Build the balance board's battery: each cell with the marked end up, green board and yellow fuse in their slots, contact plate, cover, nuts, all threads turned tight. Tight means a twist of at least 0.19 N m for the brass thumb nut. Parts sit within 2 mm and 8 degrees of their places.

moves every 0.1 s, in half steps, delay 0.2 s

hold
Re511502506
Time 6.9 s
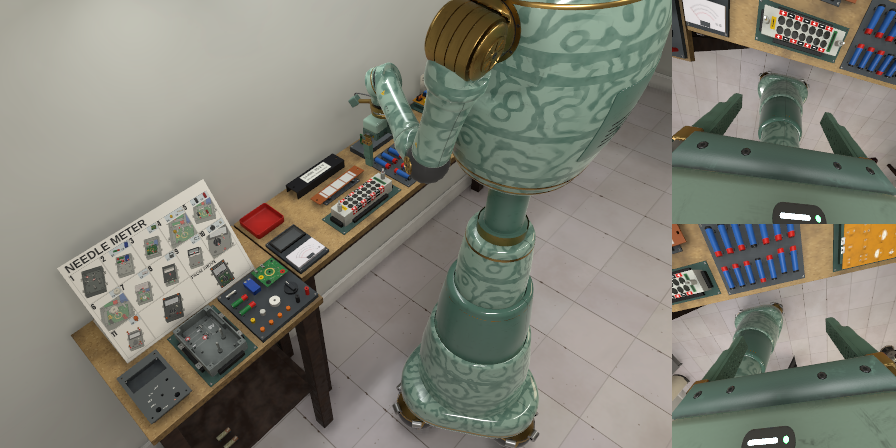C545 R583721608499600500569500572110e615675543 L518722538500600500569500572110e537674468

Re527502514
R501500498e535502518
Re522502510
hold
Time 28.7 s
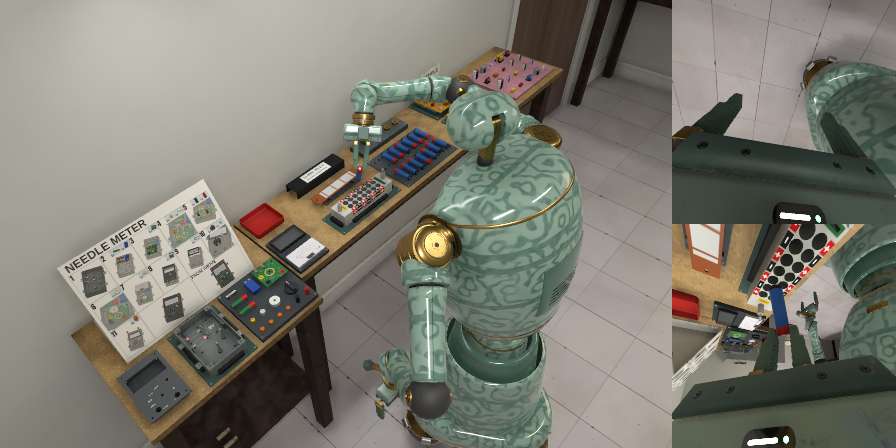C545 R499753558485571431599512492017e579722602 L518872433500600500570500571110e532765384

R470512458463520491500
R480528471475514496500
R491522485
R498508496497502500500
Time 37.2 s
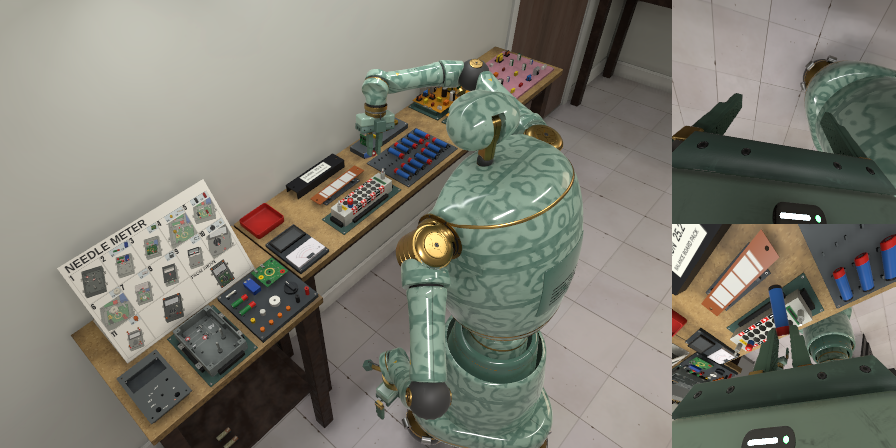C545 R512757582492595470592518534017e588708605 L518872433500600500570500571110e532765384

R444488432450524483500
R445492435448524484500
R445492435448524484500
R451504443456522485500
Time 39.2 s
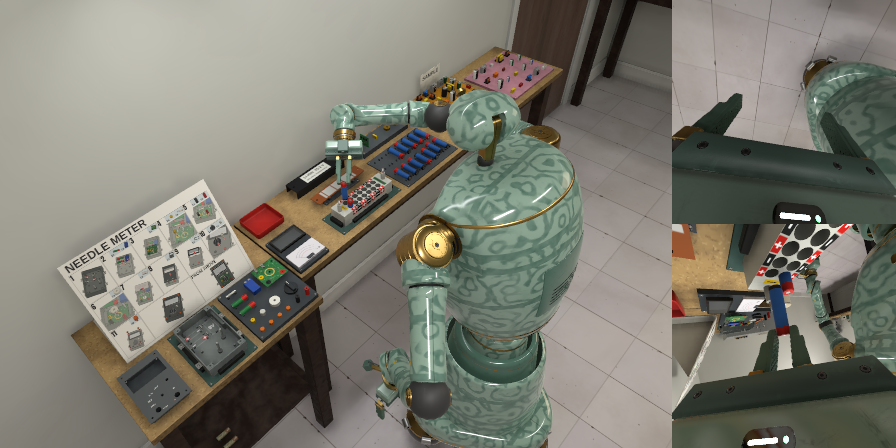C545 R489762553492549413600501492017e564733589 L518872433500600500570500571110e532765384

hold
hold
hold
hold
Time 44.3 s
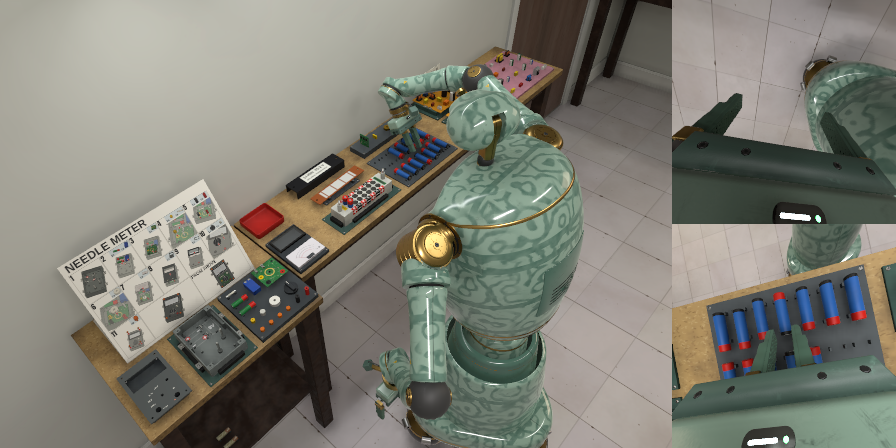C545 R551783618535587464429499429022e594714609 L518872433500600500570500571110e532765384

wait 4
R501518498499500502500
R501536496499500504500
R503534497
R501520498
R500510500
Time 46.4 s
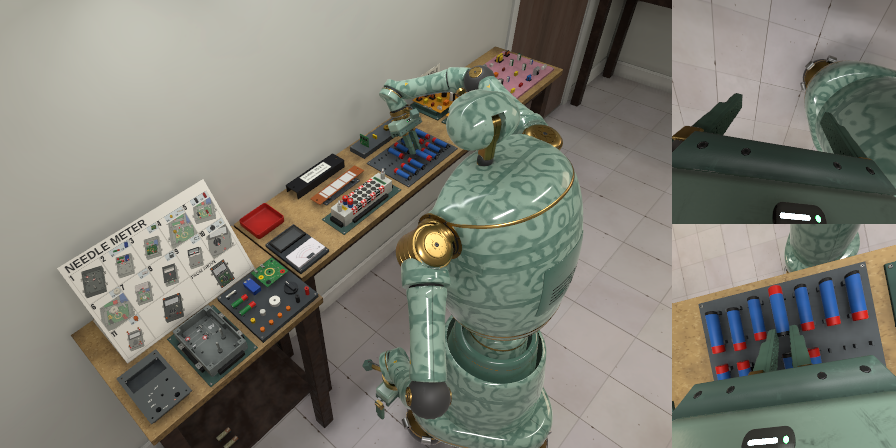C545 R549781617531588464431495427017e596713610 L518872433500600500570500571110e532765384

R440440460497468542500e520466498
R439446458496466543500e517476498
R438446456496466543500
R438446456495466545500
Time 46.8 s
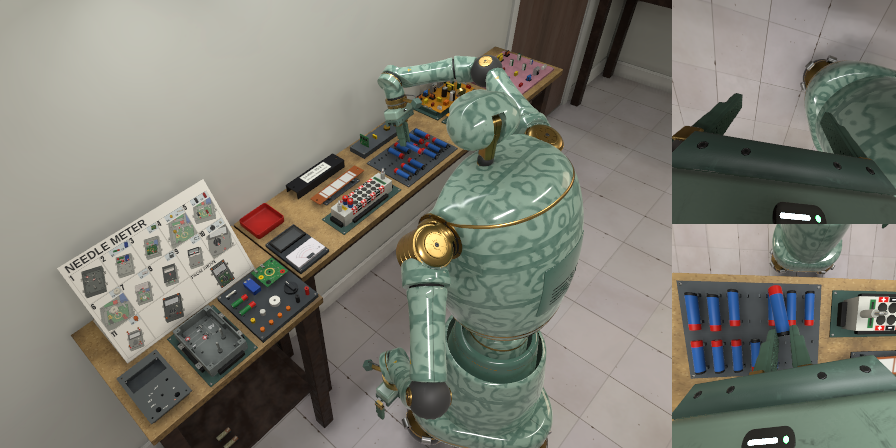C545 R537768608512594468455476414017e600706610 L518872433500600500570500571110e532765384

R440452454495468545500
R442458451496468546500
R445464448496466546500
R447470445496466543500
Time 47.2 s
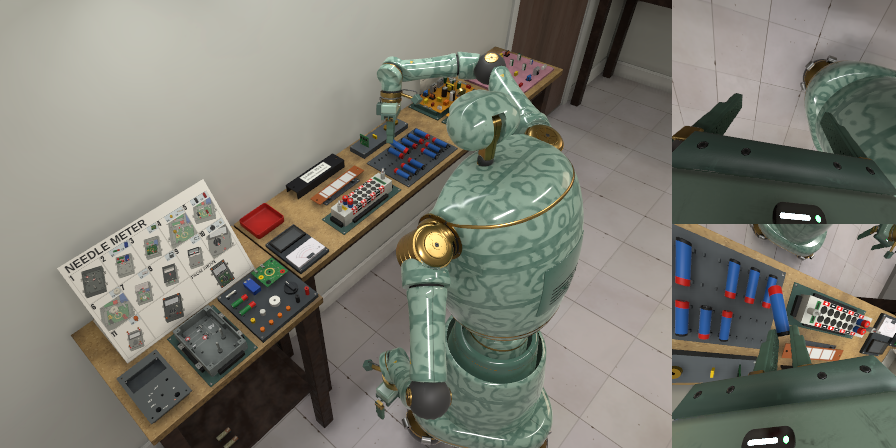C545 R525758599491593465484464408017e602705610 L518872433500600500570500571110e532765384

R450478441496466543500
R453486437496466546500
R457494435495466545500
R459498433495466545500
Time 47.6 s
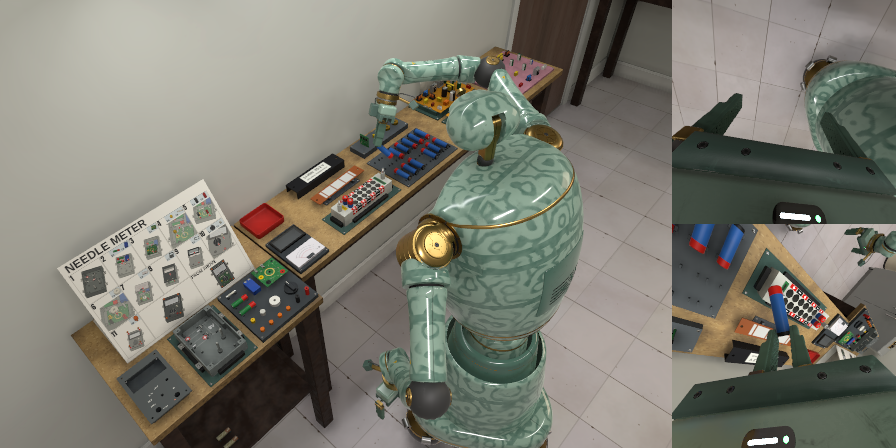C545 R514752586471586458521463409017e602709611 L518872433500600500570500571110e532765384

R460498432495466545500
R461498433496466543500
R461500430496466546500
R461500430496466546500
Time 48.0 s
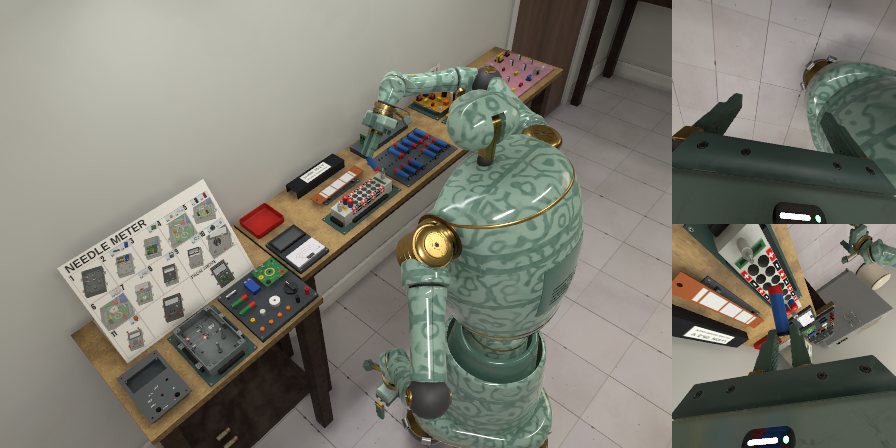C545 R505750570455571445557475422017e600720612 L518872433500600500570500571110e532765384

R463498432496466543500
R470510442497472536500
R480532458497480526500
R492534478499490514500
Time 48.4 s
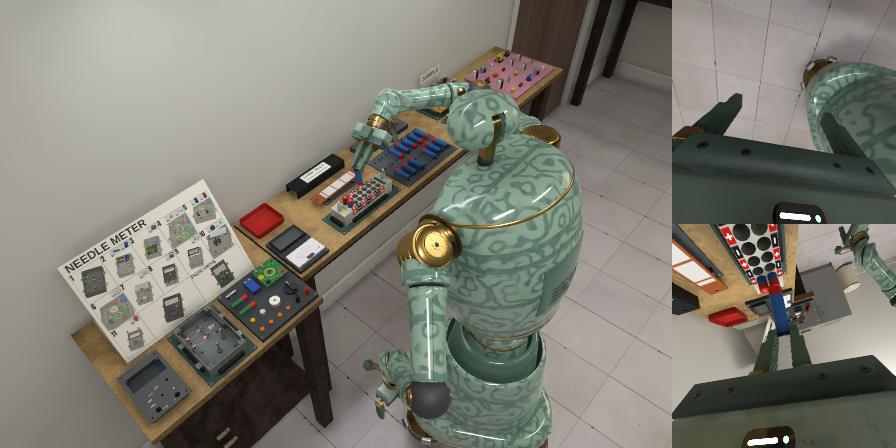C545 R498750557451555433578493437017e596728610 L518872433500600500570500571110e532765384

R496518492498496506500
R500504497
hold
hold
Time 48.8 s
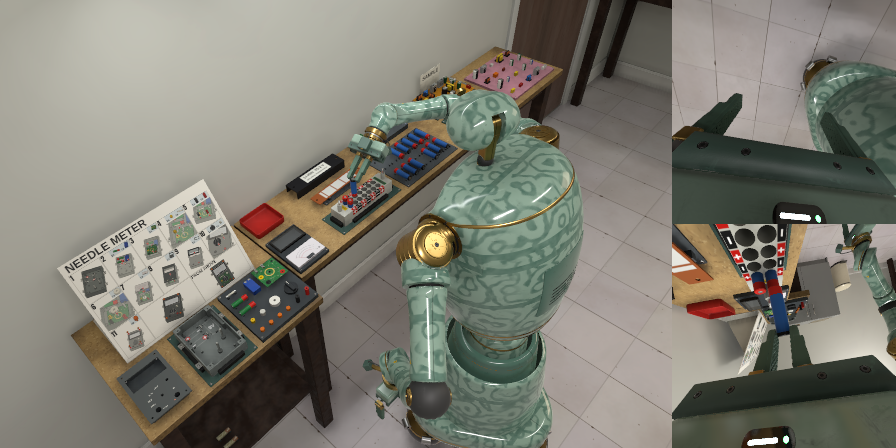C545 R496756553450549429582500443017e593737608 L518872433500600500570500571110e532765384

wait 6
R502518501
R503536503
R502540501
R503534500e504510498
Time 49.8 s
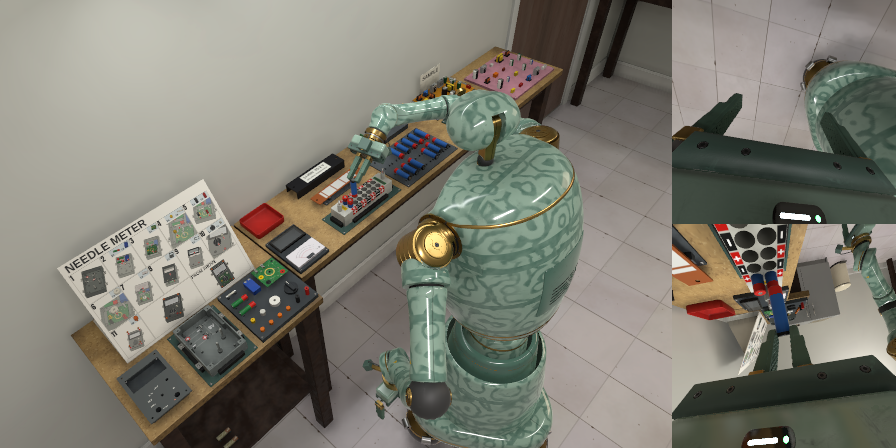C545 R496759553451550429582500443017e593739608 L518872433500600500570500571110e532765384

R501520498
hold
hold
hold
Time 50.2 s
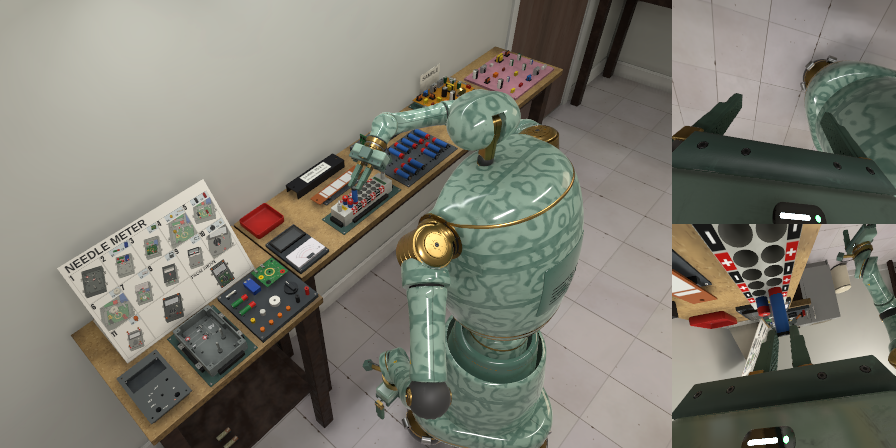C545 R496765553450550429582500443017e594740608 L518872433500600500570500571110e532765384

R500520500
R501540498
R501540498
R502526501
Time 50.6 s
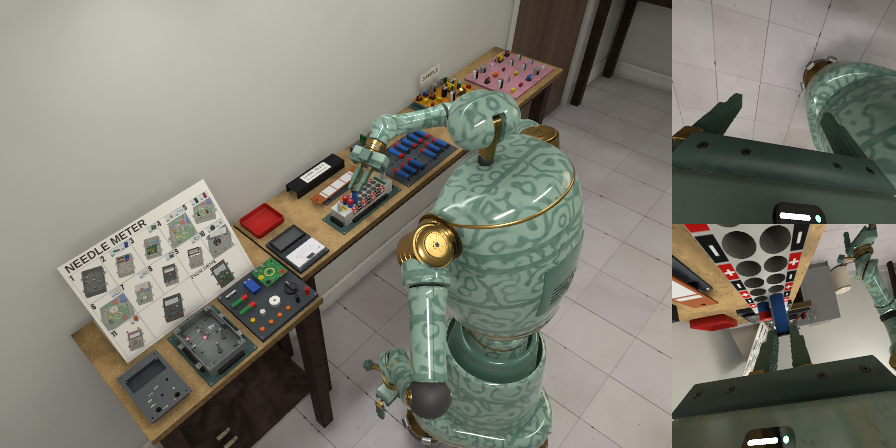C545 R496768553451550429582500443017e594741607 L518872433500600500570500571110e532765384

R503512500
hold
hold
R500500500500500500510
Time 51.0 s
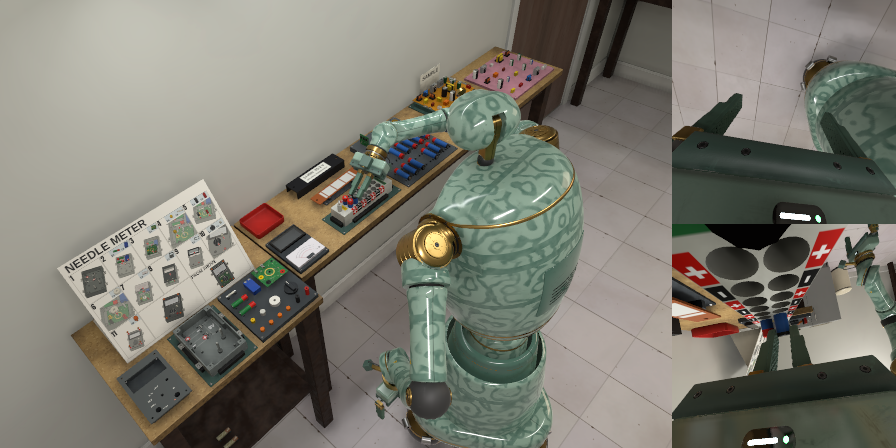C545 R496773554450550429582500443017e594745607 L518872433500600500570500571110e532765384

R500500500500500500505
R501492498
R504460501503498500500
R512432507507496501500
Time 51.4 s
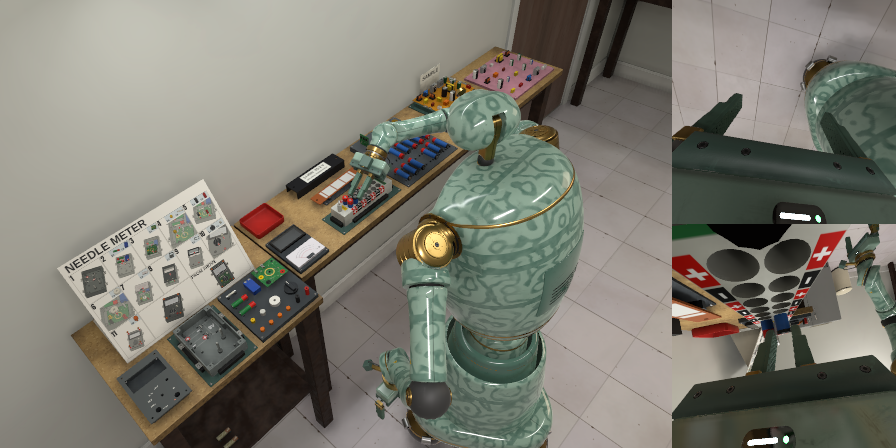C545 R496773554450549429582500443022e594745607 L518872433500600500570500571110e532765384

R542446524522484502500
R571474542539472503500
R584494549546468504500
R581504550549466503500
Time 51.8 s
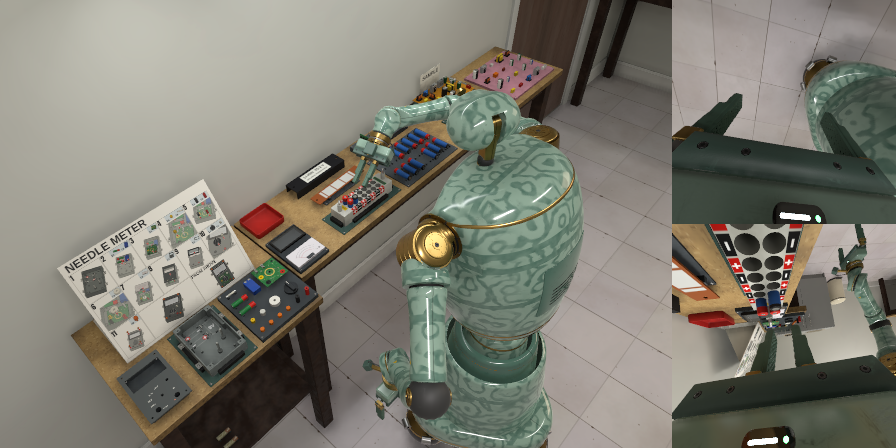C545 R502763557455557431586508450022e596737609 L518872433500600500570500571110e532765384

R573512546552464503500
R566516543550464502500
R558518539550464502500
R549520534549466503500
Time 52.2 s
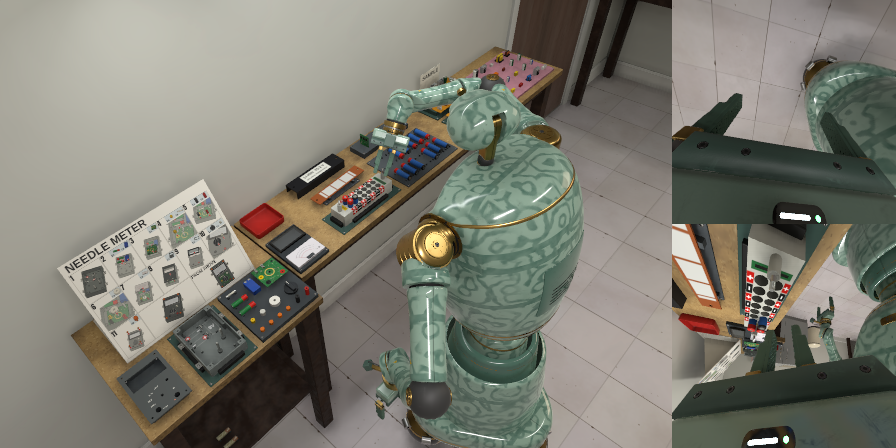C545 R518764567468579447595525479022e606725613 L518872433500600500570500571110e532765384

R543522532549466503500
R539522531552464503500
R536522529550466502500
R536522529549466503500
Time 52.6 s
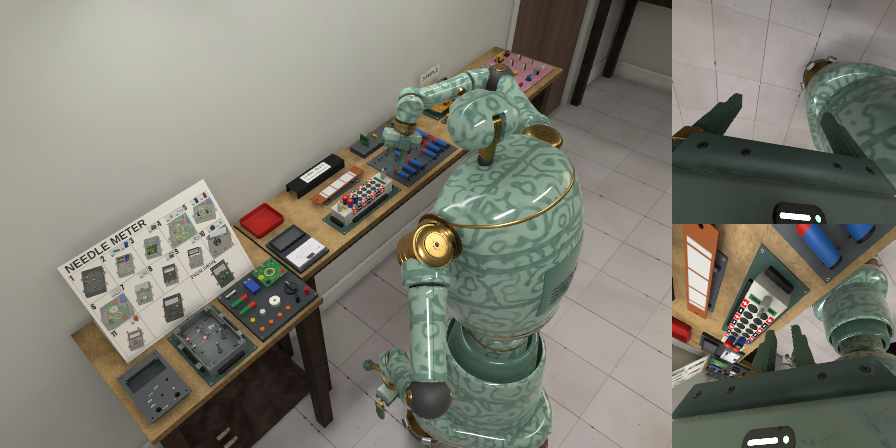C545 R530769576475594476594530519022e611715613 L518872433500600500570500571110e532765384

R535520530549466503500
R533518529549466503500
R531516528549468503500
R531518528547468502500
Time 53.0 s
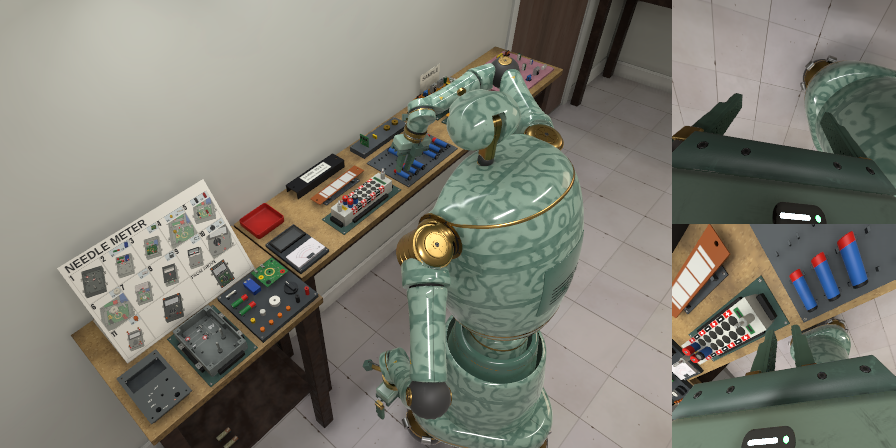C545 R536774582475597502585521548022e613711613 L518872433500600500570500571110e532765384

R525530520537474502500
R517540514527482501500e496502502
R509528508514490501500e493502499
R503510503
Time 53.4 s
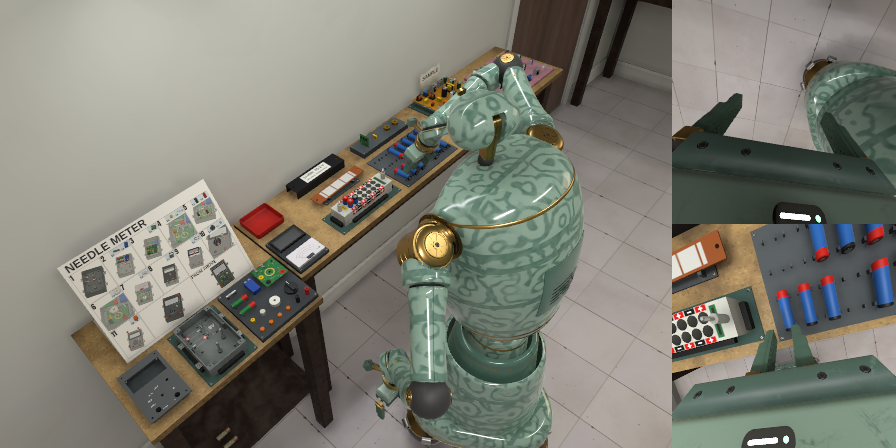C545 R542781587468591527571504570022e615708613 L518872433500600500570500571110e532765384

hold
hold
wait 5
R500518500501500498500
R500536500503500497500
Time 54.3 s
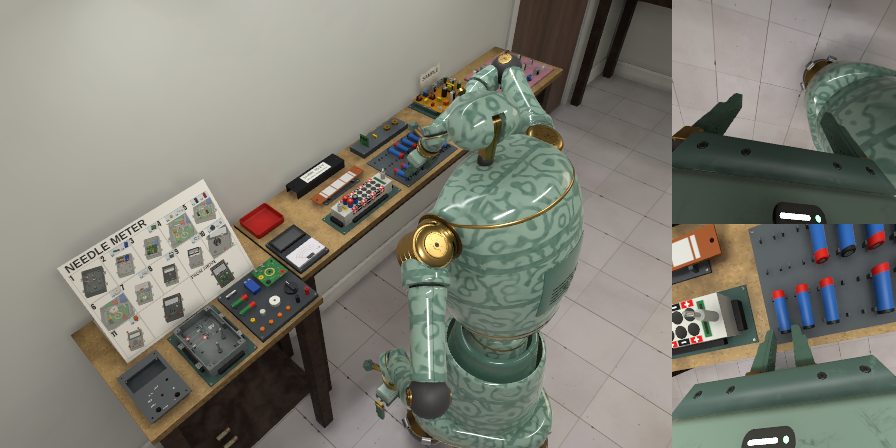C545 R542782588468590529570503571022e615708613 L518872433500600500570500571110e532765384

R500534500
R500520500
R503508500
hold
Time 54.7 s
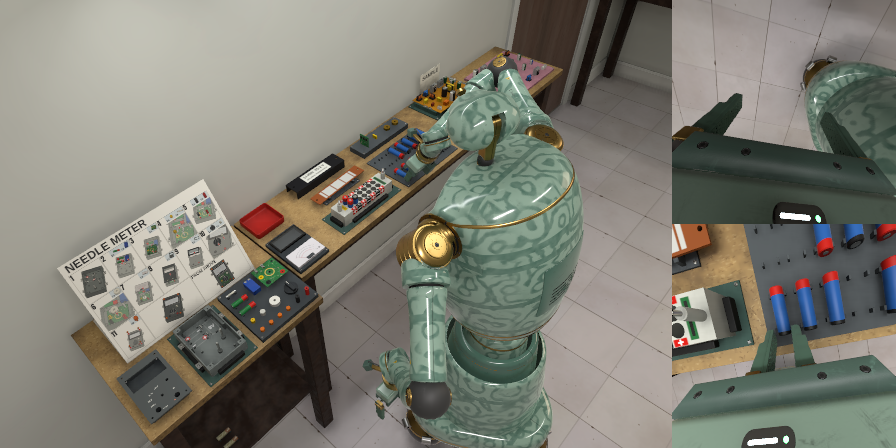C545 R542789588469590530570501571022e612712613 L518872433500600500570500571110e532765384

hold
R500500500
R500500500500500500494
hold
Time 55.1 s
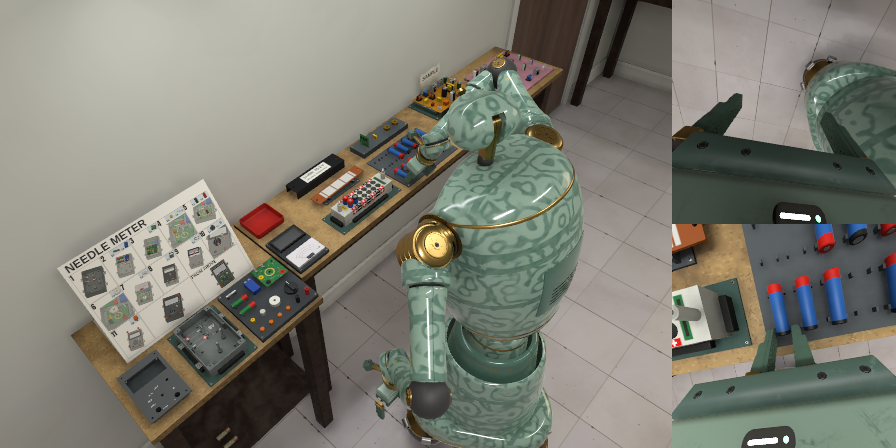C545 R542789588469590530570501571022e612712613 L518872433500600500570500571110e532765384

R501500498500500500494
hold
R500494500
R498468499
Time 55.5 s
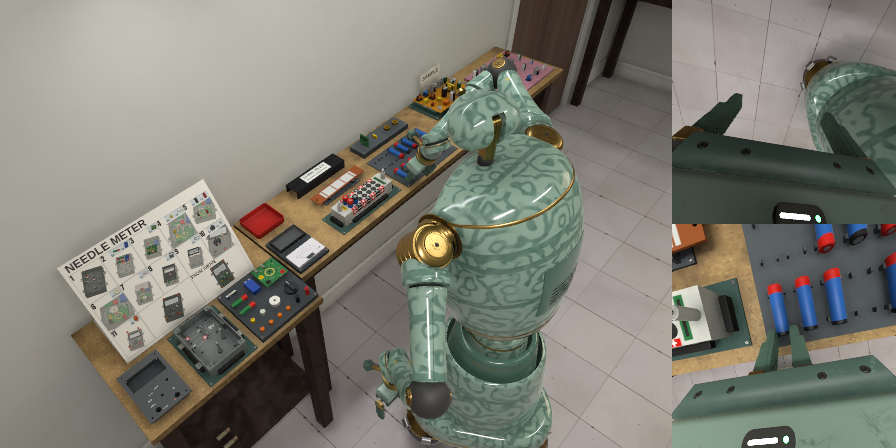C545 R542789588469590530570501571017e612712613 L518872433500600500570500571110e532765384

R494438498496502499500
R475426493481510492500
R453428488464516487500
R438430481456520485500
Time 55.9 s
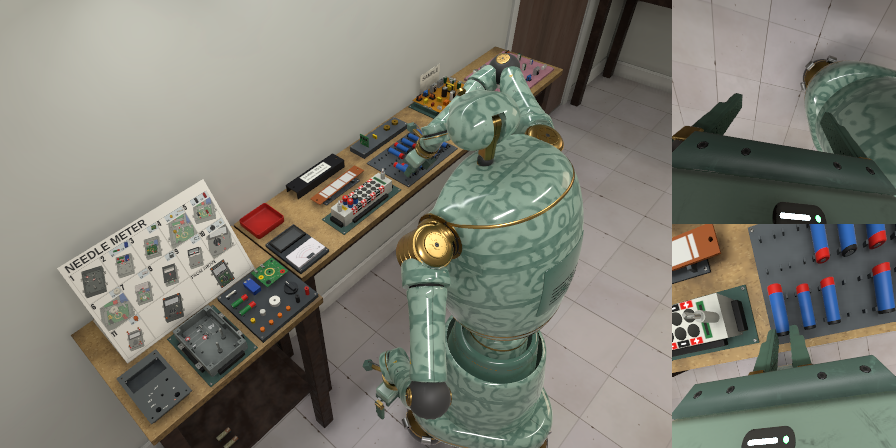C545 R540778587472593525573503569017e612706612 L518872433500600500570500571110e532765384

R436434477453522485500
R436438474453522485500
R437444473451522484500
R440452470451522484500
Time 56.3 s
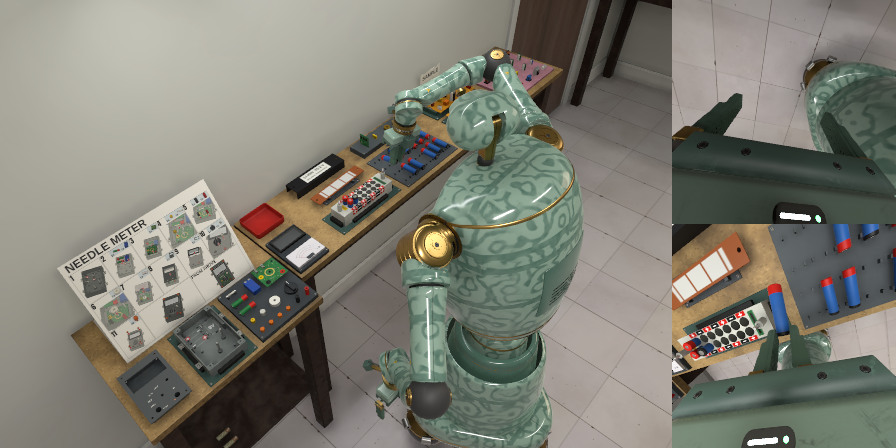C545 R528765583485599498582514555017e605703610 L518872433500600500570500571110e532765384

R442458466453522485500
R444468465453522485500
R446476465453522485500
R447484460451522484500
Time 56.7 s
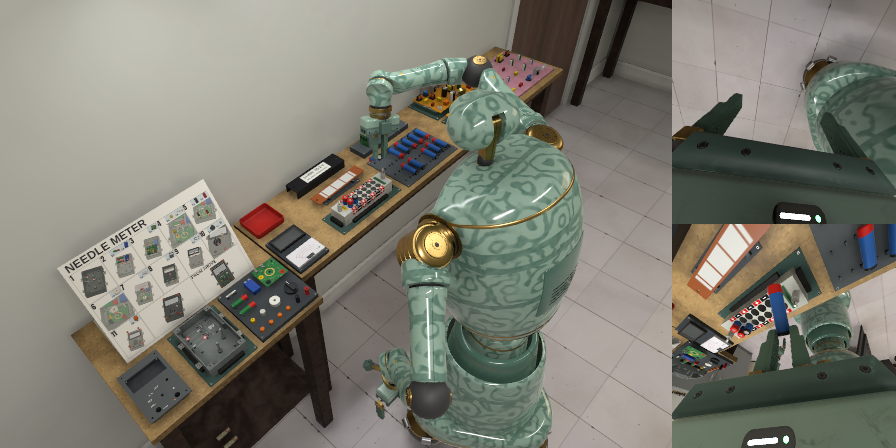C545 R515755576495593464592519535017e591705606 L518872433500600500570500571110e532765384

R451490458451522484500
R453492457451524484500
R451494458453524485500
R450494457453522485500
